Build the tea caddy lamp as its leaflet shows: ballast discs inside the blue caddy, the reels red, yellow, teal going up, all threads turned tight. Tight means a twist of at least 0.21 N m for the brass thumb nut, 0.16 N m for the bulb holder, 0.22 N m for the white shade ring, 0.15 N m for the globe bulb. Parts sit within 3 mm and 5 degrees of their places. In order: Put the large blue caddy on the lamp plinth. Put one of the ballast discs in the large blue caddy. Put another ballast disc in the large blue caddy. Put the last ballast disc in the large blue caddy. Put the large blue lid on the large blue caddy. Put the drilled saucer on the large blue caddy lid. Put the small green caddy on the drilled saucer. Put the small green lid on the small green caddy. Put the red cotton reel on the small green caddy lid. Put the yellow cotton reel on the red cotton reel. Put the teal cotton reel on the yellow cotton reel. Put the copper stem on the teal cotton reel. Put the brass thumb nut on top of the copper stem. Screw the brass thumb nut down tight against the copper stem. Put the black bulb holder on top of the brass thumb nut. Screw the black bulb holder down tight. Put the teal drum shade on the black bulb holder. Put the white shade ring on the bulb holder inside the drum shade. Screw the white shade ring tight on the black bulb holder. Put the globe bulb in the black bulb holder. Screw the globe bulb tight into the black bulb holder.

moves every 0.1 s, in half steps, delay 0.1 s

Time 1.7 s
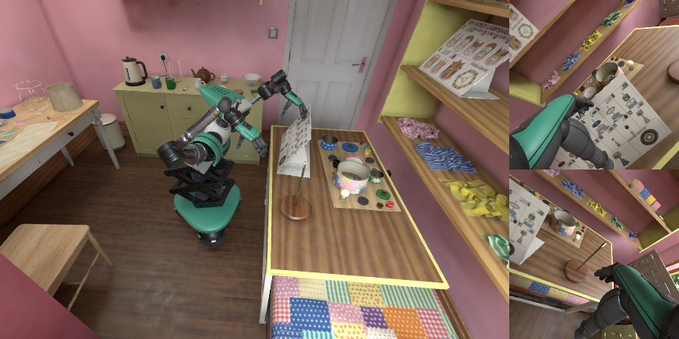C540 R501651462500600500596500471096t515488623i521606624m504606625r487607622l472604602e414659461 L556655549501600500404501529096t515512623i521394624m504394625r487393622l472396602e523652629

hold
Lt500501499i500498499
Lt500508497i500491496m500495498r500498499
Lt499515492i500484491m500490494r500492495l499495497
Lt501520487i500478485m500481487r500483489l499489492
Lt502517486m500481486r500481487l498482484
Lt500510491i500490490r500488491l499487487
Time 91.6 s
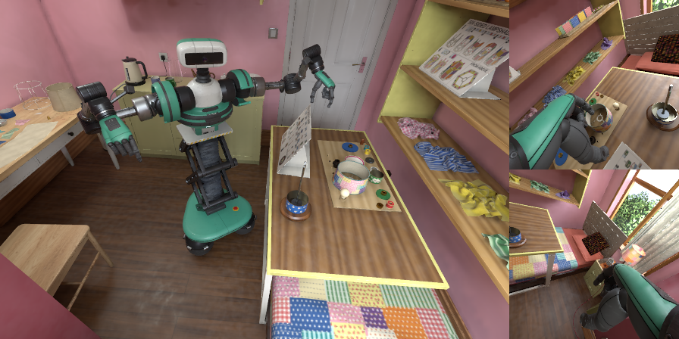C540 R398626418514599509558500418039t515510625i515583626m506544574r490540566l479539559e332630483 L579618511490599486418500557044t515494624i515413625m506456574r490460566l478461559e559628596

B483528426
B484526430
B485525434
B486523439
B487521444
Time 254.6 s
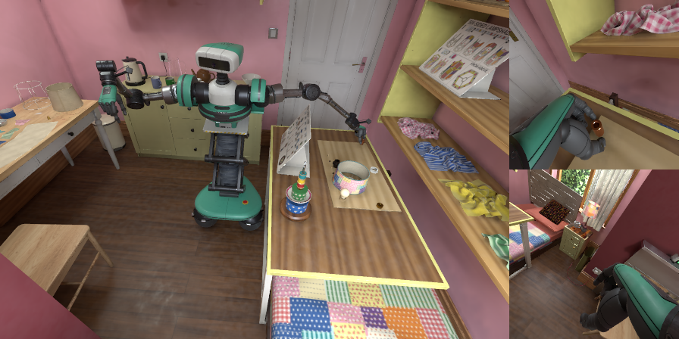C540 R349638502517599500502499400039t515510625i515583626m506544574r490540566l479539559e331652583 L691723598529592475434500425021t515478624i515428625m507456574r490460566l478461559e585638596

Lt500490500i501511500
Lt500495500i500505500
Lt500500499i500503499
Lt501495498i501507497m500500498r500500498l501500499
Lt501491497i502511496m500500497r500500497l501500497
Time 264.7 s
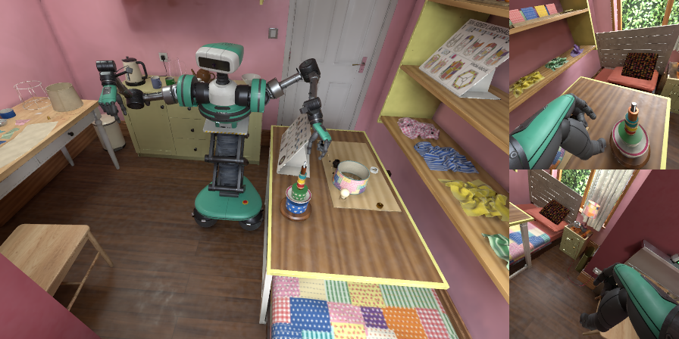C540 R349638502517599500502500400039t515510625i515583626m506544574r490540566l479539559e331652583 L573658470474592470426501567025t515481624i515426625m506457574r490460566l479461560e576604583

L528492576502492499500
L520496557502492499500
L513498536
hold
hold
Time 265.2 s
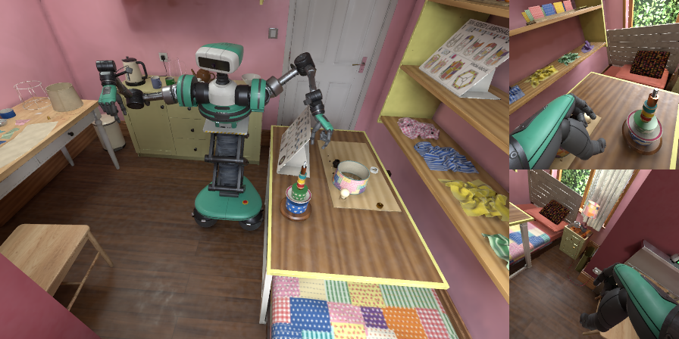C540 R349638502517599500502499400039t515510625i515583626m506544574r490540566l479539559e331652583 L578656485476592469422500562025t515481624i515426625m506457574r490460566l479461560e571601600

L500500500
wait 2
Lt500504501i501494501m500500505
Lt500514502i503484502m499497522
Lt500524500i505476500m498475543
Lt500526498i506476498m500443544
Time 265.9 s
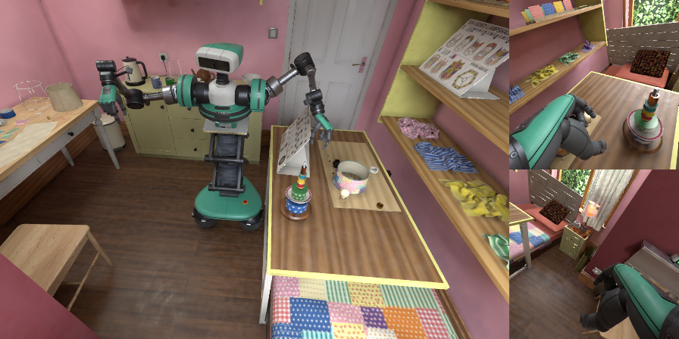C540 R349638502517599500502499400039t515510625i515583626m506544574r490540566l479539559e331652583 L578656485476592470422500562033t515486625i516419627m506457582r490460566l479461560e571601601

Lt500518497i506484497m501441527
Lm502467508
Lm501485499
Lm500494500
R500496500 L500496500m500495500
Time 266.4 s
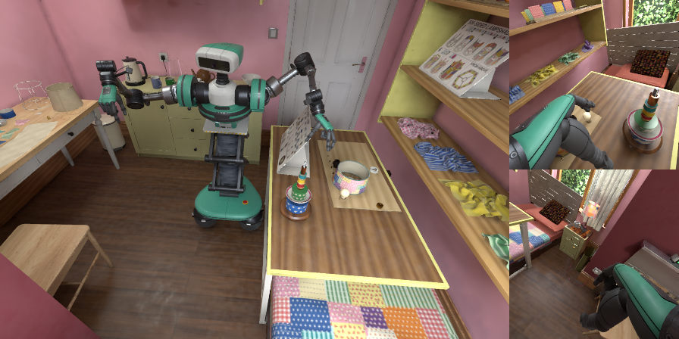C540 R349638502517599500502499400039t515510625i515583626m506544574r490540566l479539559e331652583 L578656485476592470422500562096t515512623i523398625m506399625r490460566l479461560e571601600

R501484502e502490499 L501484502e514506504
R500466504498500501500e503472501 L502466504e527506508
R500448504e502454504 L502450504498500501500e533500507
R502446504e502444508 L502448504e530494501
R502452499e501446506 L500452500e526490497
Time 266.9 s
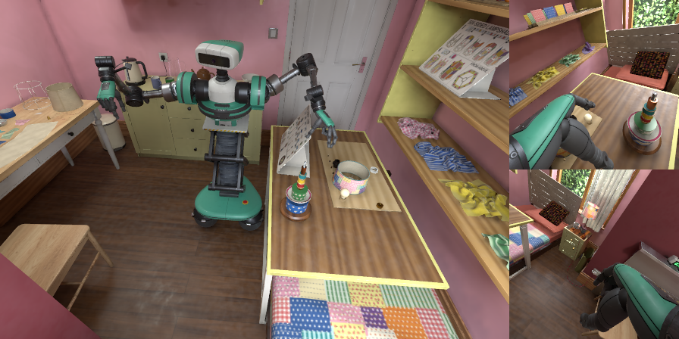C540 R349632503517599499502499400039t515510625i515583626m506544574r490540566l479539559e331647583 L578650485476592470422500563096t515512623i523398626m506394625r490460566l479461560e575602602

R500466496502500499500e504460503 L498466496e522488495
R499486494 L497486495502500499500e517498493
Le509506495
hold
hold
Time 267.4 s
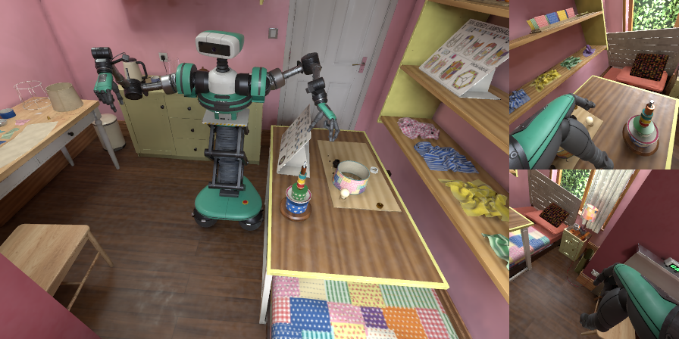C540 R349625503517599500502500400039t515510625i515583626m506544574r490540566l479539559e332639584 L578643485476592470422500563096t515512623i523398626m506394625r490460566l479461560e580601601

hold
hold
R500498500 L501498502 B501500500
B504500500
B510500500
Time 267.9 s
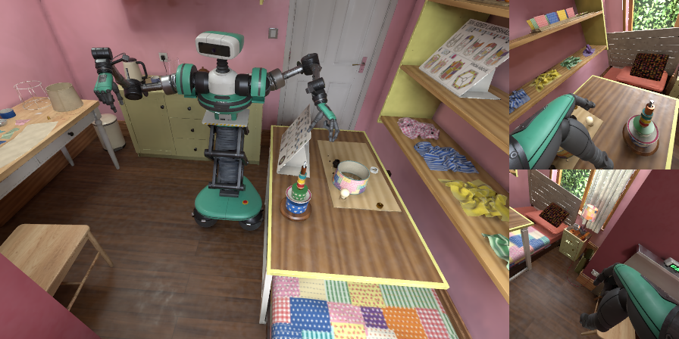C540 R349625502517599500502499400039t515510625i515583626m506544574r490540566l479539559e331639584 L578643485476592470422500562096t515512623i523398626m506394625r490460566l479461560e580601601

B517500500
B523500500
B529500500
B534500500
B539500500
